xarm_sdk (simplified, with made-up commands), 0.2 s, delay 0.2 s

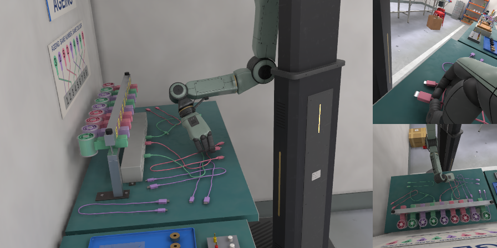R 84 292 14, -10 -29 -95, -94 33 0, 0, tips 22 45 128, 25 64 130, 8 53 82, -13 50 73. Base. Camera -1086 1090 713, 80 -47 -38, -53 -84 -7
arm.set_servo_cartesian([84.4, 291.9, 14.3, 180.0, -17.8, -109.4])
arm.set_gripper_position(0)
arm.move_thumb(22.4, 45.1, 128.0)
arm.move_index(25.0, 64.5, 130.1)
arm.move_middle(7.9, 52.6, 81.9)
arm.move_ring(-13.5, 50.1, 72.6)
base.move(0.0, 0.0, 0.0)

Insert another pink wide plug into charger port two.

arm.set_servo_cartesian([84.3, 291.7, 19.7, 180.0, -17.9, -109.4])
arm.move_thumb(22.6, 47.4, 127.0)
arm.move_index(25.2, 61.8, 128.7)
arm.move_middle(7.8, 52.6, 79.7)
arm.move_ring(-13.5, 50.7, 70.7)
base.move(0.1, 0.0, 0.0)
